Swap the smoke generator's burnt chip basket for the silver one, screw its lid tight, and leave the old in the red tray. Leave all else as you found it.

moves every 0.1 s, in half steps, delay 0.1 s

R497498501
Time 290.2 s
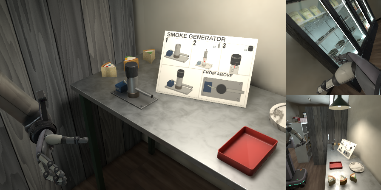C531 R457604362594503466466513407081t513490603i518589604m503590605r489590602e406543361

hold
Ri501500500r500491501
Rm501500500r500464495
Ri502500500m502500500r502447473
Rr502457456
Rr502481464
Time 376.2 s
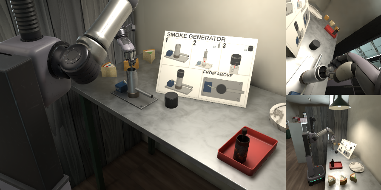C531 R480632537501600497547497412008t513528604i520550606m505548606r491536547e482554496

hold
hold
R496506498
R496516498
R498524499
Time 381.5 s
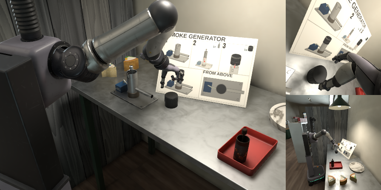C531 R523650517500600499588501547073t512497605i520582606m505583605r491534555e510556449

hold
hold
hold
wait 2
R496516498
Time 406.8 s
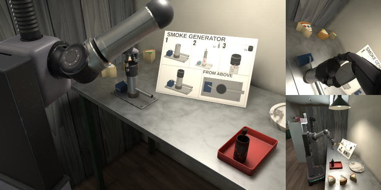C531 R480637537499600500551501586050t513509605i520571605m505572605r491534552e507556465

R499500502499622497500
R500500500499630497500r500501498
R500500500499634497500
R500500500501634498500
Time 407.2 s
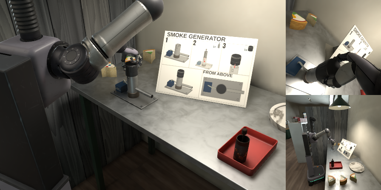C531 R480637538499600500594501534050t513508605i520571605m505571605r491534549e499555481

R498500499501636498500t504547482i498477496r500501498
R498500499500636500500
R498500499498636499500
R498500499498634499500
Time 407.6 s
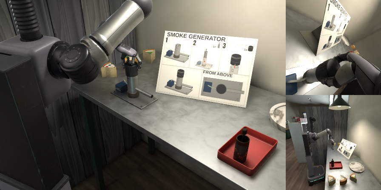C531 R480637538500600500591500457050t512508604i520571605m505571605r491535547e492559491

R498500499500634500500
R499500497500634500500
R499498497500634500500
R498498499498634499500
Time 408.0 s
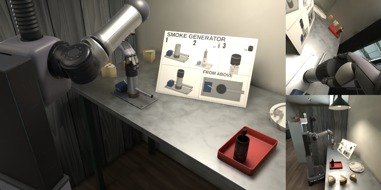C531 R480637538499600500534501406050t512508604i521571605m505571605r491536547e492565495

R496498498500634500500
R496500498500634500500
R496500498500636500500
R496500498498636499500e556512439
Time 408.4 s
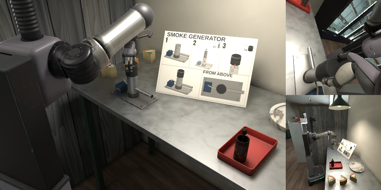C531 R480637538500600501458501409050t512509604i521571605m505572605r491536547e497568491

R496498498500636500500e563512423
R496500498500634500500e567516405
R496498500500634500500
R496498500499634502500e550500393
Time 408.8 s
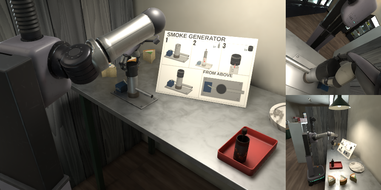C531 R481637537501600501406501466050t512509604i521571605m505572605r491536547e508570477

R497500501499636502500
R497500501500636500500
R497498501502626501500
R497498501502608501500
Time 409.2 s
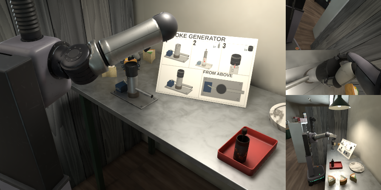C531 R480637537501600499410501543050t512509604i521571605m505572605r491536547e513566461

R497498501501578503500
R497498501501546503500
hold
hold
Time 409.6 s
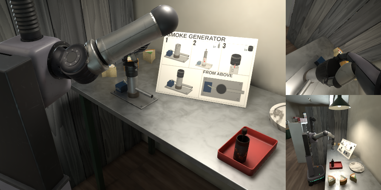C531 R480637537500600500436500577050t512509604i521571605m505572605r491536547e511560456

hold
hold
Rt504536491i497482498m500481496r500501500
Rt501513499i499494500m500493499r500501500
Rt500499500i500501500m500501500r500499500
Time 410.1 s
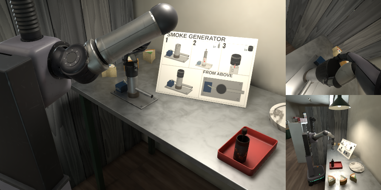C531 R480637537500600500437500577051t513508604i520571605m505572605r491536547e511560457

Rt500498500i501502500m500502500r500499500
Rt500498500i501503500m500503500
Rt500497499i500504500m500504500
Rt500489499i500509500m500509500r500499504
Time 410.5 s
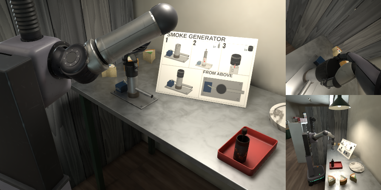C531 R480637537500600500437499577057t513505604i521574606m505575605r491535547e511560456

Rt500493500i499506500m500506500r500498505
Rt500497500i499501500m500501500r500498505
Rt500502501m500497500r500500505
Ri500498500
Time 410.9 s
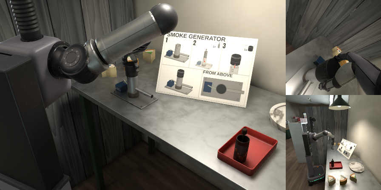C531 R480637537500600500437499577069t512498604i520580606m505580605r491533552e511560456

Rt500502500
R497500501500496500500
R497500501501474498500
R497500501499444497500
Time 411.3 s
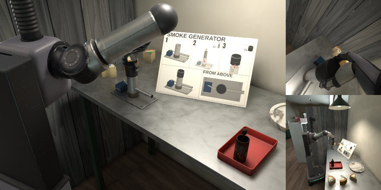C531 R480637537500600500436500577065t513500604i520578606m505578606r491534555e512561457

R498500499499410497500
R500498500500386500500
R497498501499370502500
R497498501501364503500
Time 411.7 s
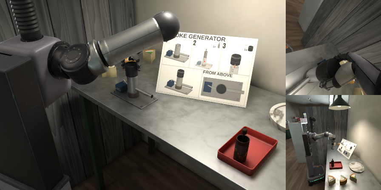C531 R481637537501600500406501535065t513500604i520578606m505578606r491534555e512570465

R496498500499362502500
R496498500499362502500
R496498500499362502500
R496498500500362500500
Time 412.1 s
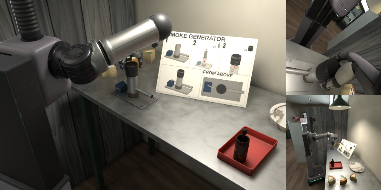C531 R480637538500600501410500457065t513500604i520578606m505578606r491534555e505573482

R496498498500362500500
R496498498499362497500
R496498498499362497500e451474544
R498498499499362497500e449452533
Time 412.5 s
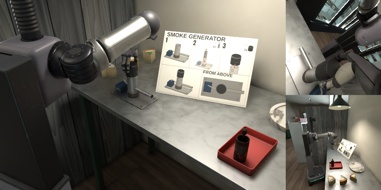C531 R480637538499600501468500405065t513500604i520578606m505578606r491534555e497572493

R498498499501364498500e455440520
R499496497500364500500
R499496497500362500500
R499498497498362499500
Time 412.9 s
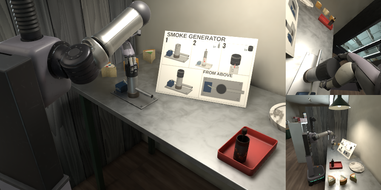C531 R480637538499600500546501411065t513500604i520578606m505578606r491534555e491563494

R498498499499362497500
R498498499501364498500
R498498499500364500500
R496498498500366500500
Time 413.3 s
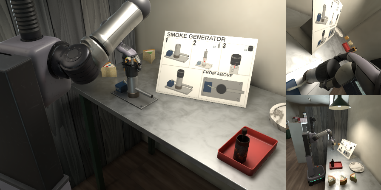C531 R480637538500600500596500471065t513500604i520578606m505578606r491534555e494557488

R496498498500380500500
R496498498500402500500
R496498498500438500500
hold
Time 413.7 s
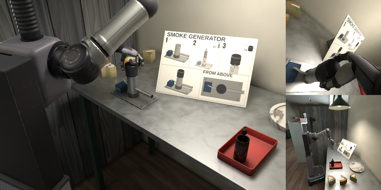C531 R480637537500600500593500537065t513500604i520578606m505578606r491534555e500554478

R496500500500490500500
Rt500505500i500497500m500496500
R497498501t500506500i500496500m500495500
Rt500506500i500496500m500495500
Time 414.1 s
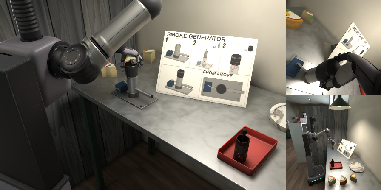C531 R480637538500600500589500545061t513503604i520577606m505576606r491534555e501554477

Rt500506500i500496500m501495500
Rt500501500i500496500m501495500
Ri500496500m500500499
Rt500509500i500498500m500496499
Rt502528496i499490499m500488497r500500498
Rt504543488i498481498m500480495
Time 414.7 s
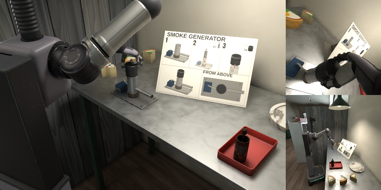C531 R480637538500600500590500544053t512506604i520572606m505572605r491534555e501554477

Rt505547484i498477497m499477494r500500498
R499498502500504500500t505547483i498475496m499475493r500500498
R499498502500526500500r500500498
R499500502500554500500r500500498
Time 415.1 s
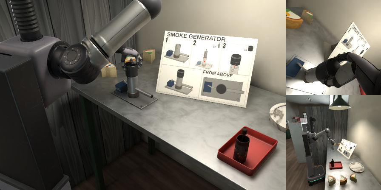C531 R480637537500600500590500543050t512508605i520571606m505571605r491534552e500554478

R499500502501586498500t505547482r500500498
R499500502498612499500
R500500500498626499500r500501498e466530564
R500500500498632499500
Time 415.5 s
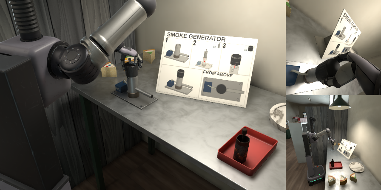C531 R480637538499600500600501495050t512508605i520571606m504571605r491534550e494557487

R498500499501634498500
R498500499499634497500r500501498
R498500499500634500500
R498500499500634500500
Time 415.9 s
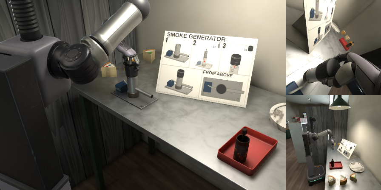C531 R480637538500600500568500427050t511508605i520571606m505571605r491536548e491563494

R498500499500636500500
R498500499498634499500
R498500499498634499500
R498500499500634500500
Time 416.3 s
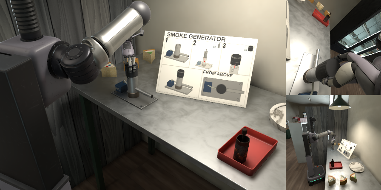C531 R480638538500600500496500400050t512509605i520571606m505571605r491536547e493568494

R498500499500634500500
R498500499499630502500
R498498499499616502500e553510436
R496498498500598500500
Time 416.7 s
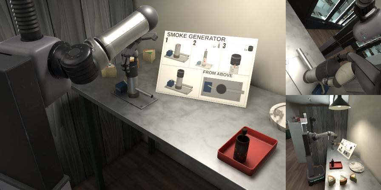C531 R480638538500600500428500431050t512509605i520571606m505571605r491536547e501569486

R496498498500574500500
R496498498500558500500e530508454
R496498500500548500500t509547482i497476495e528516460
R496498500500546500500
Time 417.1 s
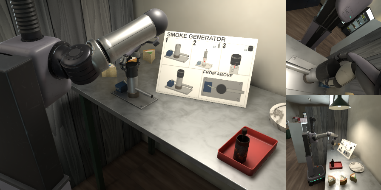C531 R481638537500600500405500467050t508509604i521571606m505571605r491536547e507571478

R496498500500544500500
R497498501500544500500t512547482
R497498503502544501500
R497498503502542501500
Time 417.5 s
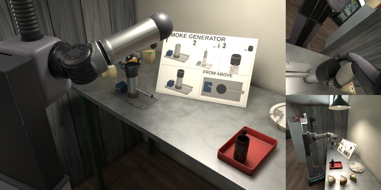C531 R480638537500600500400500492050t507508604i521570605m506571605r491536547e510571472

R497498503502532501500t516547482
hold
Rt521547482m497474493
Rt523548481
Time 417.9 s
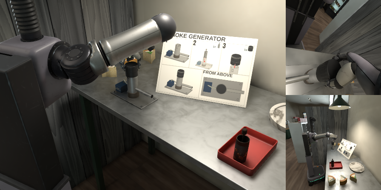C531 R480638537499600500400499506049t502509603i523569605m508572605r491536547e511571470

R496498505501506498500
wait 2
Rt514526496i496488499m498486498
Rt499500500i499500500m500499500
Rt500499500i500502500m500501500
R498498504t500498500i500503500m500503500
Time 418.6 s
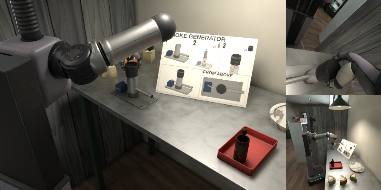C531 R480638537500600500400500507053t502506603i523570605m508573606r491536547e511570470

Rt501498500i500504500m500504500
Rt503492499i499507500m499508500r500499502
Rt506488500i498512500m499512500r500499504
Rt507492501i498508500m498508500r500498505
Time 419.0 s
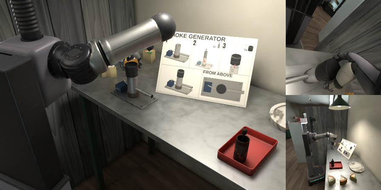C531 R480638538500600500400500508069t505499603i522579606m507581606r491535549e511570469

Rt506498501i498502500m498502500r500499505
Rt505502501m499496500r500499504
Rr500500503
hold
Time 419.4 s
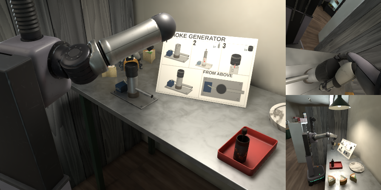C531 R480638538500600500400500508072t512497604i520581606m506581606r491534554e511570469

R498488499t501493499i499508499m500508500
R498466499
R496444498
R495428496
